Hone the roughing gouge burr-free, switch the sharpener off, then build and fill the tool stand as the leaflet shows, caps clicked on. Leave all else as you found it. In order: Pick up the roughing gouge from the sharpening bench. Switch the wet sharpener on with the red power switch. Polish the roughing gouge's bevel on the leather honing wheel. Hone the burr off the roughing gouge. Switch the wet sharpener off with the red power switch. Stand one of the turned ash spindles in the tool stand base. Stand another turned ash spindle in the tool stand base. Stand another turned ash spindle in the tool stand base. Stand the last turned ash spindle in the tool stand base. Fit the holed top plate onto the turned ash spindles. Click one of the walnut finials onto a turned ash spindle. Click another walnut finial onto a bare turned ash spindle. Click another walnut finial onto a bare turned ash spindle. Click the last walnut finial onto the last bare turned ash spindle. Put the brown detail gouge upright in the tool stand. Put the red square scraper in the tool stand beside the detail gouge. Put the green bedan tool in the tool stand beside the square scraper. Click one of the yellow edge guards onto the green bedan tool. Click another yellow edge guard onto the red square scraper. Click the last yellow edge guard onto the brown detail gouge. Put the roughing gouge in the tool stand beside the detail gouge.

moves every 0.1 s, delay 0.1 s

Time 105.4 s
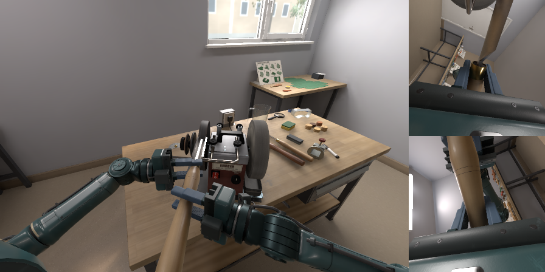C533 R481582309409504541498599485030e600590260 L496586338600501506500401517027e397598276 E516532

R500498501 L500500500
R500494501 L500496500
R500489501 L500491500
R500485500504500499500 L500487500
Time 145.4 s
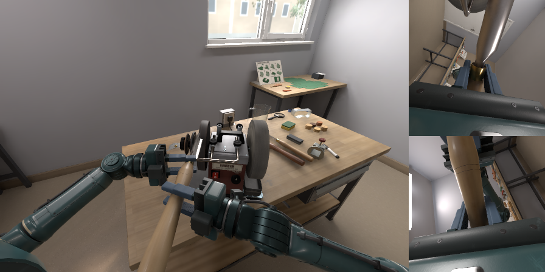C533 R476580310409505541498599485031e596591263 L492584339600503506502401517026e395596276 E516532

hold
hold
hold
hold
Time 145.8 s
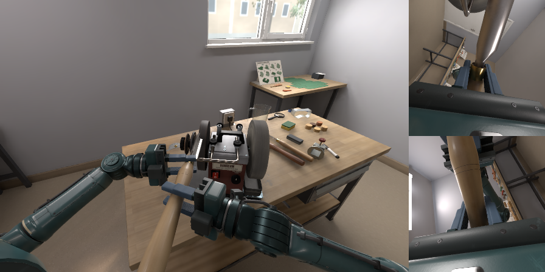C533 R476580310409505541498599485031e596591263 L492584339600503506502401517026e394596276 E516532

hold
hold
hold
hold
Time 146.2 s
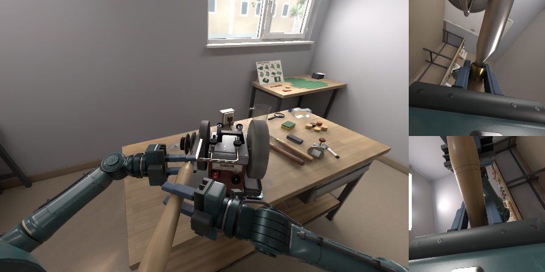C533 R476580310409505541498599485031e596591263 L492584339600503506502401517026e395596276 E516532

hold
hold
hold
hold
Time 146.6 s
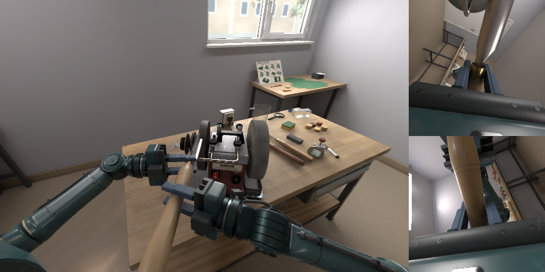C533 R476580310409505541498599485031e596591263 L492584339600503506502401517026e395596276 E516532

hold
hold
hold
hold
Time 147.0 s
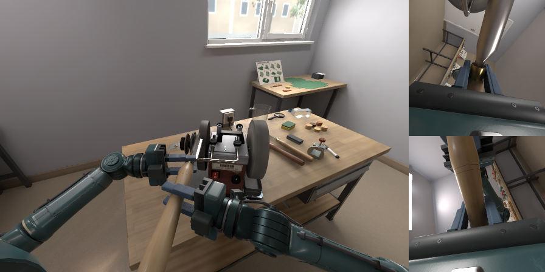C533 R476580310409505541498599485031e596591263 L492584339600503506502401517026e394596276 E516532

hold
hold
hold
hold
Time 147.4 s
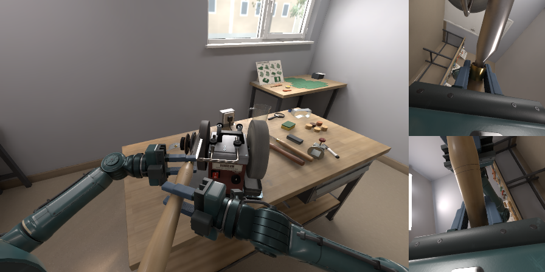C533 R476580310409505541498599485031e596591263 L492584339600503506502401517026e394596276 E516532

hold
hold
hold
hold
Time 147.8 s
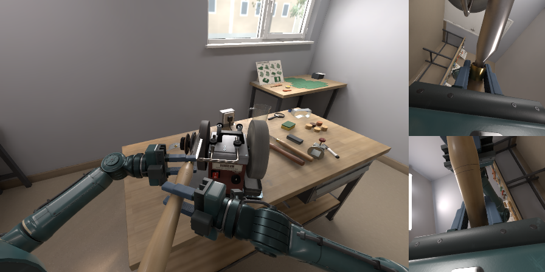C533 R476580310409505541498599485031e596591263 L492584339600503506502401517026e395596276 E516532

hold
hold
hold
hold
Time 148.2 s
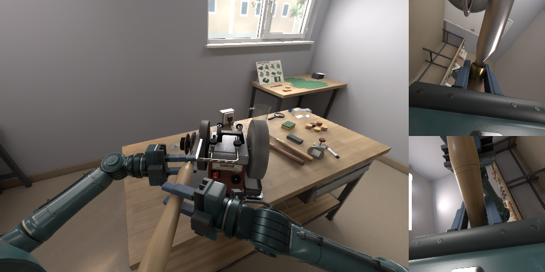C533 R476580310409505541498599485031e596591263 L492584339600503506502401517026e395596276 E516532

hold
hold
hold
hold
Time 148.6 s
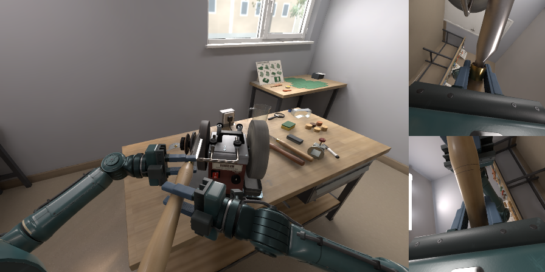C533 R476580310409505541498599485031e596591263 L492584339600503506502401517026e395596276 E516532

hold
hold
hold
hold
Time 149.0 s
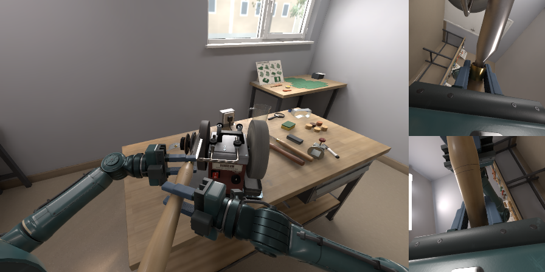C533 R476580310409505541498599485031e596591263 L492584339600503506502401517026e395596276 E516532

hold
hold
hold
hold
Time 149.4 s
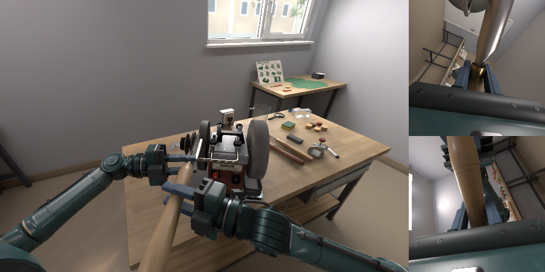C533 R476580310409505541498599485031e596591262 L492584339600503506502401517026e395596276 E516532

hold
hold
hold
hold
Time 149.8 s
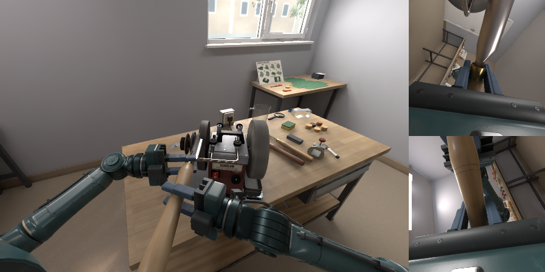C533 R476580310409505541498599485031e596591262 L492584339600503506502401517026e395596276 E516532

hold
hold
hold
hold
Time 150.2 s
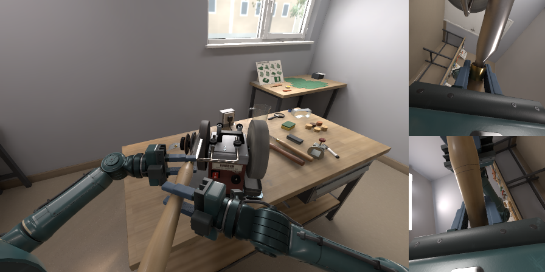C533 R476580310409505541498599485031e596591263 L492584339600503506502401517026e395596276 E516532

hold
hold
hold
hold
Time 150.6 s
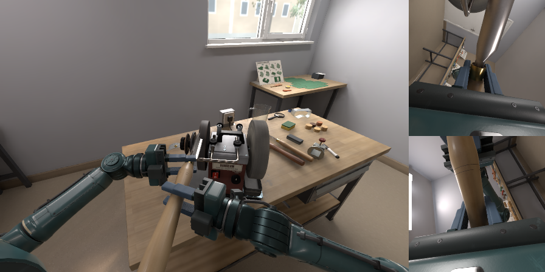C533 R476580310409505541498599485031e596591262 L492584339600503506502401517026e394596276 E516532

hold
hold
hold
hold
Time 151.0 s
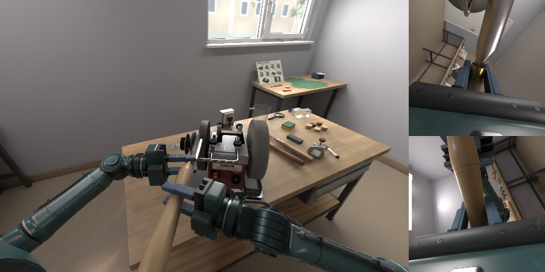C533 R476580310409505541498599485031e596591263 L492584339600503506502401517026e395596276 E516532

hold
hold
hold
hold
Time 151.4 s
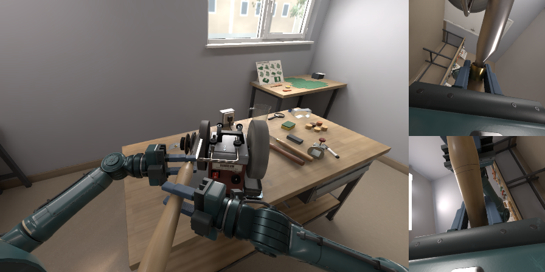C533 R476580310409505541498599485031e596591263 L492584339600503506502401517026e394596276 E516532

hold
hold
hold
R500494502 L500495499
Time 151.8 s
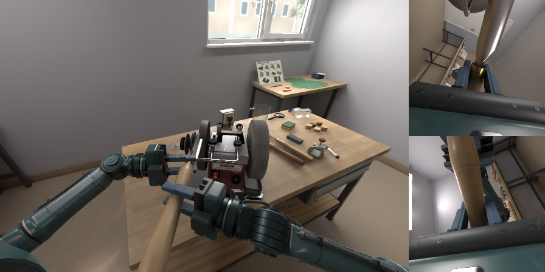C533 R476580310409505541498599485031e596591262 L492584339600503506502401517026e394596276 E516532

R500489502 L500490499
R500486502504500500500 L500486499
R501485501508500499500 L500487499500500500522
R501489501 L500491499
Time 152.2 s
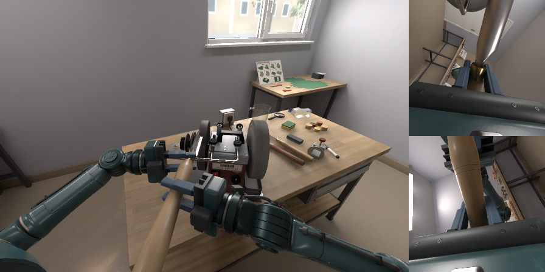C533 R476575310409504541498599486031e596589264 L492579339600504506503402517027e393594277 E516532

hold
hold
R499498499503500500500
R500498499
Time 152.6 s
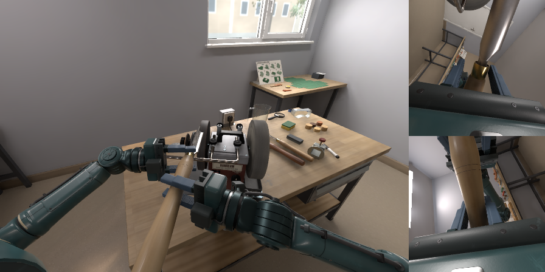C533 R476574310409503541499599489031e596589264 L492579339600504506503402518048e393594277 E516532

L500499500500500499500
L501498500501498493500
L502497500501496486500
L502496501499495484500
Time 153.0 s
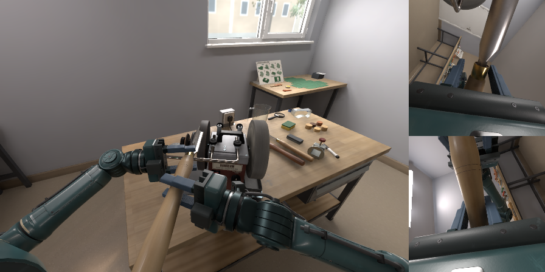C533 R476574310409503541499599489031e596589264 L492578339599493509492402517048e397599274 E516532

L501495501498495483500
L500496501498495483500e522523482
Re501498501 L499497501497495483500
L498497501497495483500
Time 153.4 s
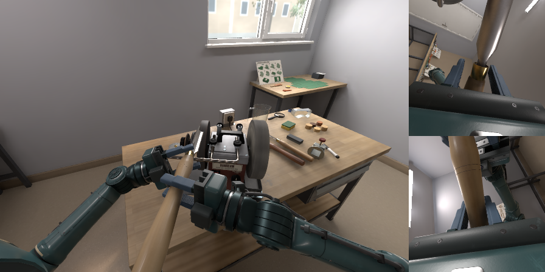C533 R476574310409503541499599489031e596589264 L492576340593468517465408519048e407610266 E516532

L498497501498496483500
L498497501497496483500
L498497501497496484500
L498497501497496484500e537514482
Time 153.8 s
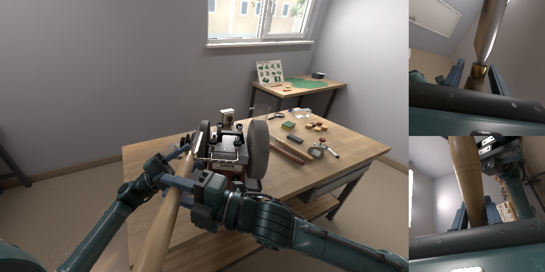C533 R476574310409503541499599489031e596588264 L491575340581447524442421519048e420618258 E516532

L498496501497496483500e545513481
L498497500497496483500e547511482
L498498500497496485500e544507484
L499499501498498491500
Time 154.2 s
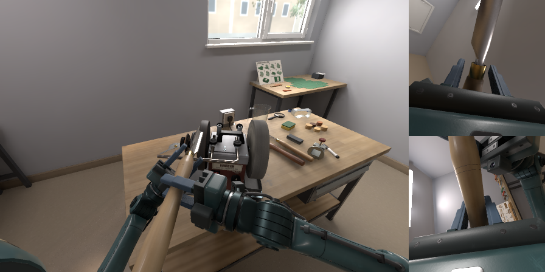C533 R476574310409503541499599489031e596588264 L490574340564430532423439519048e440623250 E516532

L500499500
hold
L500500500500500500460
L500500500500500500460
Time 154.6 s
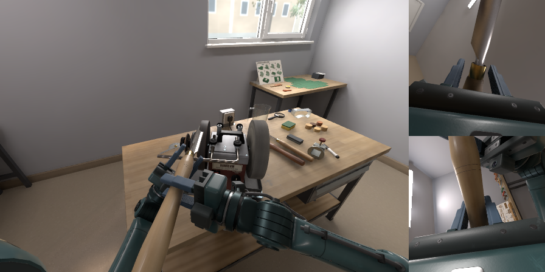C533 R476574310409503541499599489031e596589264 L490574341561428533421441519043e442623250 E516532

L500499499500500500460
L500499499500500500466
hold
hold
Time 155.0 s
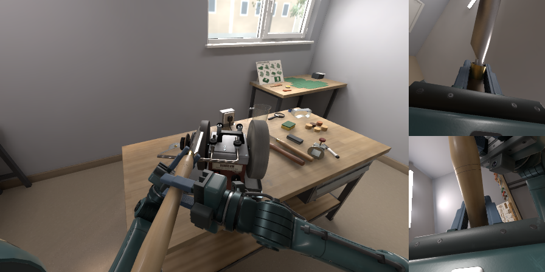C533 R476574310409504541499599489031e596589264 L490574340561428533421441518026e442623250 E516532

hold
hold
hold
hold
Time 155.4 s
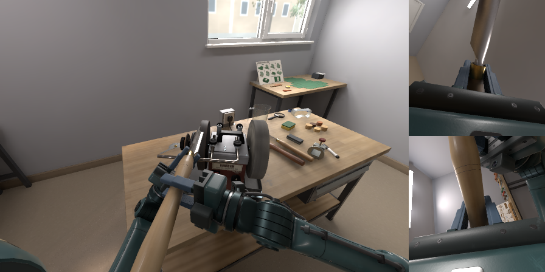C533 R476574310409503541499599489031e596589264 L490574340561428533421441518026e442623250 E516532

hold
L500499499
hold
hold
